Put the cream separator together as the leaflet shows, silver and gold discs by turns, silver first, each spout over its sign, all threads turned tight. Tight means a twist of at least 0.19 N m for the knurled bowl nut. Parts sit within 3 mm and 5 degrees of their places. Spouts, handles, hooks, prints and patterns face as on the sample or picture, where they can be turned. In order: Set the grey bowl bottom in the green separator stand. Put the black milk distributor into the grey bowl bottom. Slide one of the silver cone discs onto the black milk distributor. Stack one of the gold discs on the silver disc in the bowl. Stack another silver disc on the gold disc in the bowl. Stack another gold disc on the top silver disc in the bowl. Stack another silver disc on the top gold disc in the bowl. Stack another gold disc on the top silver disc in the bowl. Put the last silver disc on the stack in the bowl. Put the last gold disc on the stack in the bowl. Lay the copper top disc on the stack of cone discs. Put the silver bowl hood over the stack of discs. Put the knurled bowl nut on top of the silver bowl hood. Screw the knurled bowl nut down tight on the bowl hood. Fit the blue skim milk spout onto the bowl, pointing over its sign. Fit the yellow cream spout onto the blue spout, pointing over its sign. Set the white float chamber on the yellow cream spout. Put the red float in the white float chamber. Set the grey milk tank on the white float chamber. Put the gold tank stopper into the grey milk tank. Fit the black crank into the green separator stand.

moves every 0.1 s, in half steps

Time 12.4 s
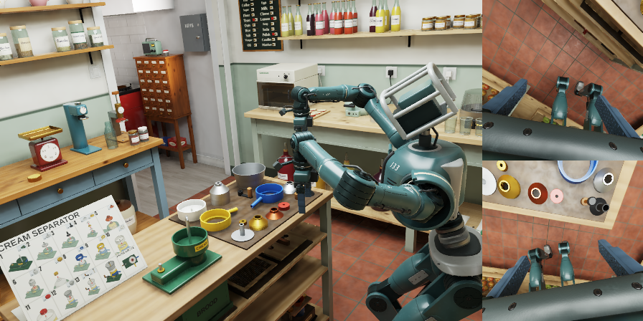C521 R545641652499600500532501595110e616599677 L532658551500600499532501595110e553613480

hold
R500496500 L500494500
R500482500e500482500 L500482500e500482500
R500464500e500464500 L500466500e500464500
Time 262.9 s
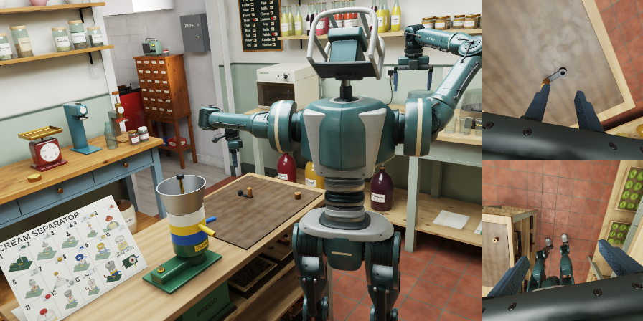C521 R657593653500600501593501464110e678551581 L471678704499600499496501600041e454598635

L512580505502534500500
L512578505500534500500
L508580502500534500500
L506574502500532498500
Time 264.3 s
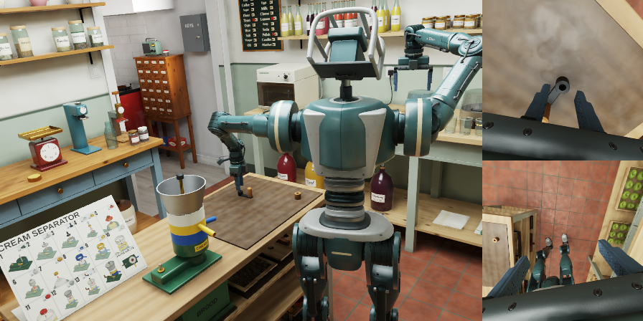C521 R657593653500600501593501464110e678551581 L474706705500600500531500595041e464607646

L500536500500498500500
L500534500
L498526500
L500518500
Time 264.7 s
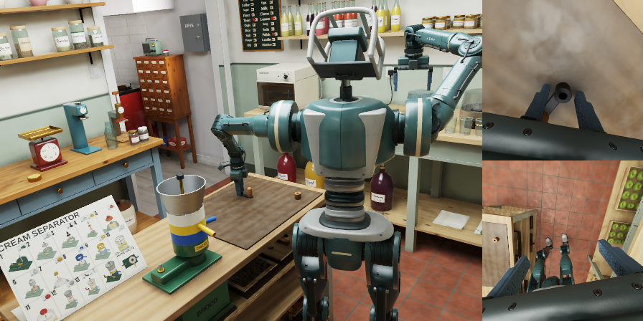C521 R657593653500600501593501464110e678551581 L473714705500600500530500595041e466611648

hold
L500502500
L500500502500500500476
hold
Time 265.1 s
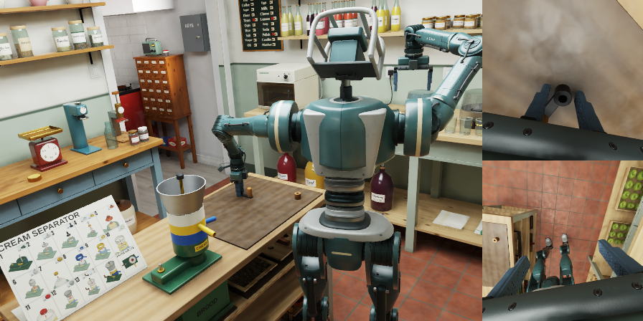C521 R657593653500600501593501464110e678551581 L473715705500600500530500595039e467611648

L500500500
hold
hold
hold
L500498500
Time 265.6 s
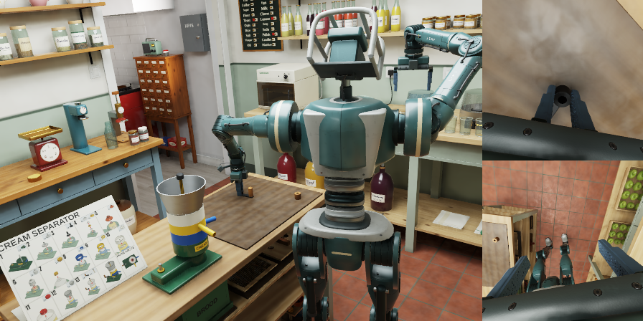C521 R657593653500600501593501464110e678551581 L473715706500600500530500595024e467611648

L500482500500500500490
L500464498500502500500
L502446498500514500500e479470485
L504436496500526500500e477464483
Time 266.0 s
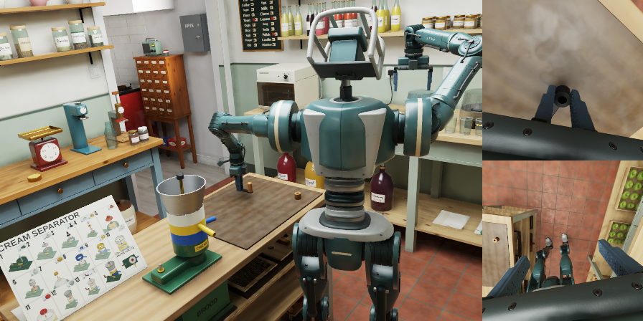C521 R657593653500600501593501464110e678551581 L474706705500600500537500593024e464607646

L508432494500532500500
L510430493500536500500
L513430491498536500500
L517432489498536500500
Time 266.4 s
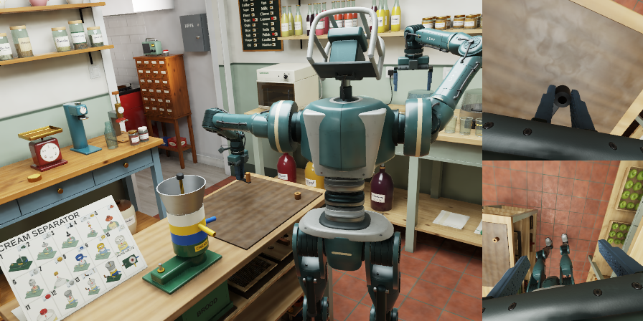C521 R657593653500600501593501464110e678551581 L476693704500600500557500582024e458601640

L521432489500536500500
L523434485500536500500
L523434483500536500500
L525436481498536500500
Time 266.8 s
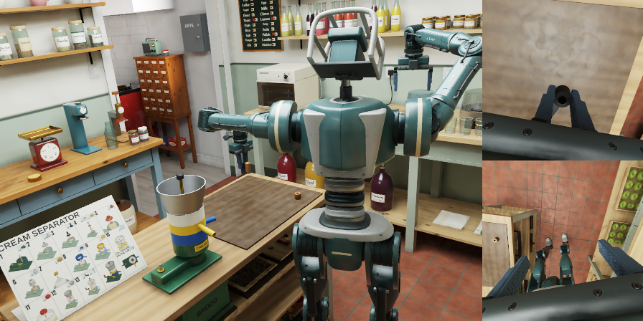C521 R657593653500600501593501464110e678551581 L481676700500600501579500561024e454599635

L529438482498536500500
L533440480500538500500
L533442478500538500500
L535442476498536500500
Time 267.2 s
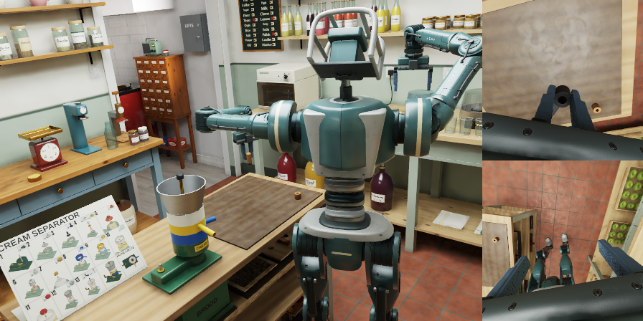C521 R657593653500600501593501464110e678551581 L488663696500600500593500536024e452598631

L537444476498536500500
L539446476498536500500
L540446474500536500500
L542446472500536500500
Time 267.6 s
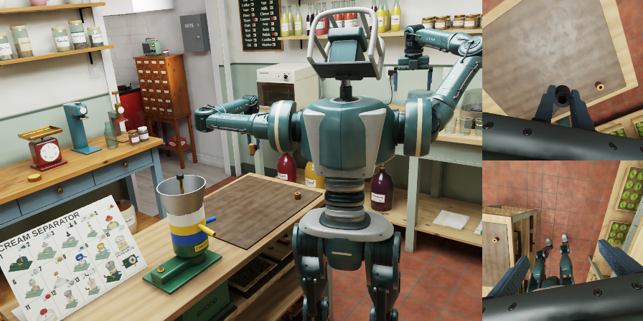C521 R657593653500600501593501464110e678551581 L497651690500600500600500509024e451597630

L542448472498536500500
L542450472498536500500
L542450474500536500500
L542448472500536500500e509480511
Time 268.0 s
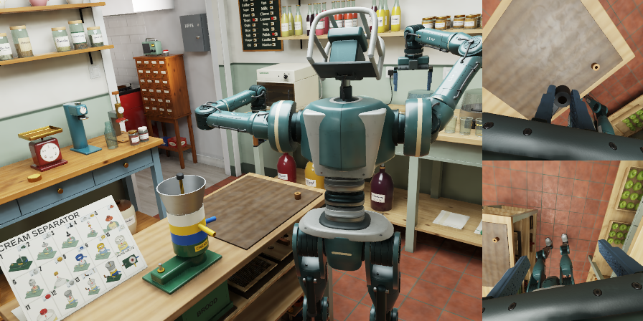C521 R657593653500600501593501464110e678551581 L506640684500600500598500482024e452595632

L542448472498536500500
L542448474498536500500
L540452474500534500500
L535456476500530500500
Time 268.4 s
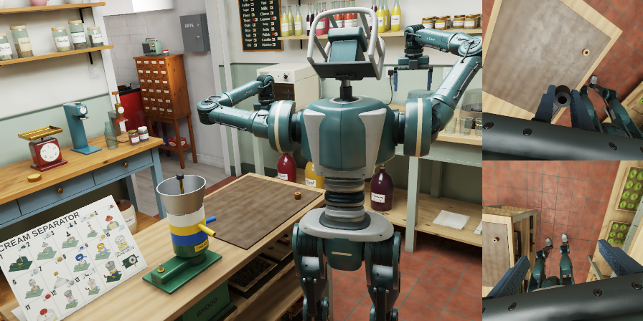C521 R657593653500600501593501464110e678551581 L514629679500600500590500457024e455591635

L529464482500518500500
L523474487
L510486493
hold
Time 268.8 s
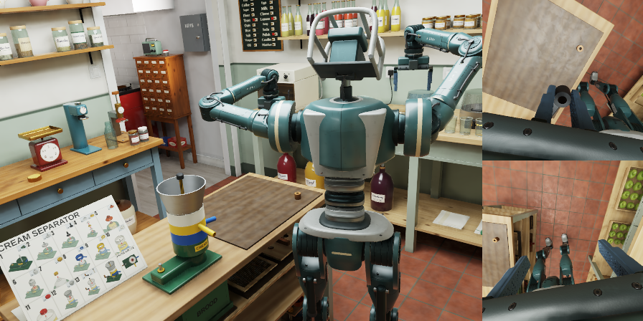C521 R657593653500600501593501464110e678551581 L518625676500600500588500453024e457588637

L500500500
hold
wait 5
L500500500 B498501501
B491504502
